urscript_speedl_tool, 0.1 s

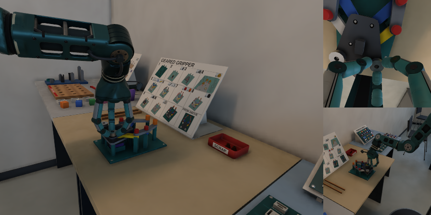R -123 234 486, -2 100 -1, 32 -1 -95, 20, tips 0 -20 152, 16 9 152, -15 9 152. Base. Camera 318, 2 31 95, 100 -7 0

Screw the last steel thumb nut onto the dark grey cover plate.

speedl(in_tool([-0.003, 0.001, 0.002, 0.01, -0.06, 1.98]), a=5)
rq_move(246)
set_thumb([0.000, 0.000, 0.000])
set_index([0.000, 0.000, 0.000])
set_middle([0.000, 0.000, 0.000])
set_base([0.000, 0.000, 0.00])
